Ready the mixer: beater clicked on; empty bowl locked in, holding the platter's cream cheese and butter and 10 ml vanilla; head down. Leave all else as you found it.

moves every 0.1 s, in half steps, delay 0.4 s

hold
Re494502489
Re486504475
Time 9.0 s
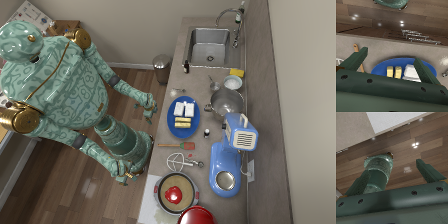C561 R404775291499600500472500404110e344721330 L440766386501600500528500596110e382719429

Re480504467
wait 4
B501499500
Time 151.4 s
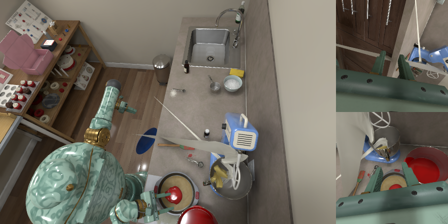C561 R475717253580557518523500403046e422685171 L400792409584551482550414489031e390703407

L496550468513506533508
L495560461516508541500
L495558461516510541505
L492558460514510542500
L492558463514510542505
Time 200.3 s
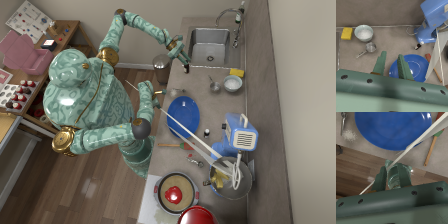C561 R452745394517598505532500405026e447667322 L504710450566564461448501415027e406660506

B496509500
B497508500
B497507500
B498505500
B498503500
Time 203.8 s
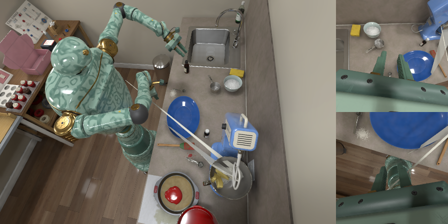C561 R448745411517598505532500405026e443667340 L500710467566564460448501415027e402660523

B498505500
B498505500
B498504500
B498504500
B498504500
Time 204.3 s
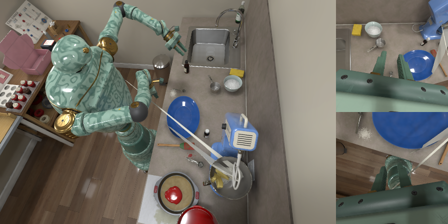C561 R448745414517598505532500405026e442667342 L500710470566564460448501415027e402660526

B498504500
B499503500
B499503500
B499503500
B499503500
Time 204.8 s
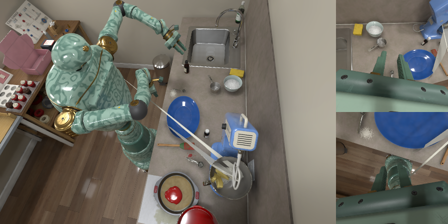C561 R447745416517598505532500405026e442667345 L499710472566564460448501415027e401660528

B499502500
B499502500
hold
B499502500
hold
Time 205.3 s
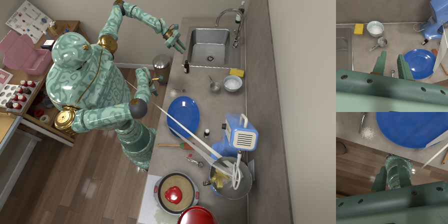C561 R447745418517598505532500405026e442667346 L499710474566564460448500415027e401660530

hold
hold
B499502500
B498505500
B496510499
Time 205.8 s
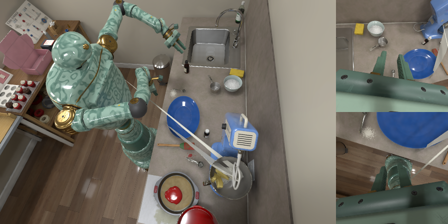C561 R447745418517598505532500405026e441667347 L499710475566564460448500415027e401660530

B494515500
B491520500
B489523500
B488527500
B487530500
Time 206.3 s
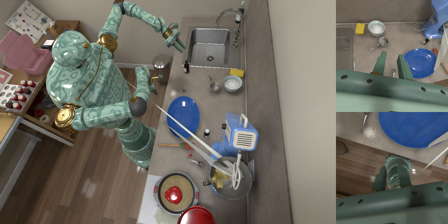C561 R446745422517598506532500405026e441667351 L498710478566564461448501415027e400660535

B486532500
B486533499
B485535500
B485535500
B485535500
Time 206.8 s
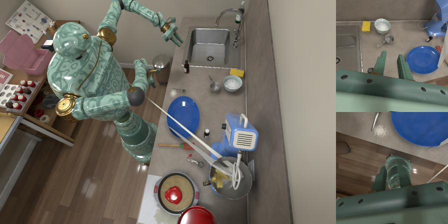C561 R442745438517598506532500405026e437667367 L494710494566564460448501415027e396660550

B486533500
B486531500
B487529500
B489526499
B491522500
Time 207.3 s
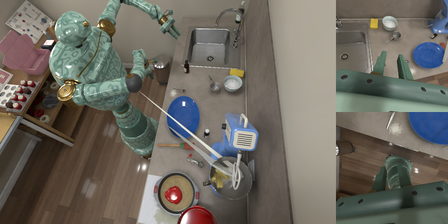C561 R438745457517598505532500405026e433667386 L490710514566564460448500415027e392660569

B492518500
B494514500
B496509500
hold
B501504500
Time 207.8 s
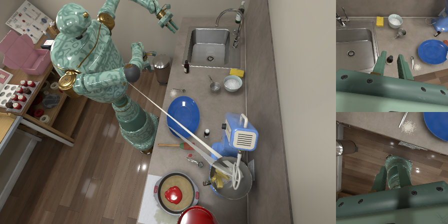C561 R435745471517598505532500405026e430667400 L487710527566564460448500415027e389660583

B503509500
B504517500
B506525500
B508533500
B510538500
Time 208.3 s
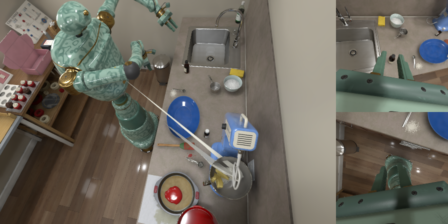C561 R435745474517598506532500405026e430667404 L487710530566564461448501415027e390660587

B511542500
B511546500
B512549500
B512550500
B512549500
